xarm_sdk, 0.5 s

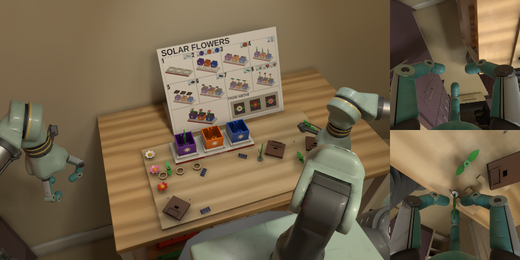R 350 -341 55, -1 0 -100, 18 -98 0, 24, tips 0 -20 133, 17 10 133, -17 10 133. L 447 386 146, 0 0 -100, 30 -95 0, 42, tips 0 29 133, 25 -14 133, -25 -14 133. Base. Camera -115 177 847, 66 -18 -73, -29 -96 -3
right.set_servo_cartesian([349.6, -340.7, 54.9, 179.9, 0.3, 10.5])
right.set_gripper_position(142)
right.move_thumb(0.0, -20.0, 132.9)
right.move_index(17.1, 10.2, 132.8)
right.move_middle(-16.8, 10.1, 132.6)
left.set_servo_cartesian([447.0, 385.7, 146.4, 179.7, 0.0, 17.7])
left.set_gripper_position(249)
left.move_thumb(0.0, 28.8, 132.5)
left.move_index(25.0, -14.3, 132.9)
left.move_middle(-25.1, -14.4, 132.9)
base.move(0.0, 0.0, 0.0)

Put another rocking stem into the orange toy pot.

right.set_servo_cartesian([349.9, -340.8, 54.9, 179.9, 0.2, 10.5])
right.set_gripper_position(60)
right.move_thumb(0.0, -12.5, 132.9)
right.move_index(9.8, 5.9, 132.9)
right.move_middle(-11.0, 5.9, 132.7)
left.set_servo_cartesian([447.1, 385.8, 146.4, 179.7, 0.0, 17.7])
left.set_gripper_position(250)
left.move_thumb(0.0, 29.1, 133.3)
left.move_index(25.5, -14.8, 132.9)
left.move_middle(-25.6, -14.8, 132.8)
base.move(0.1, -0.1, 0.0)
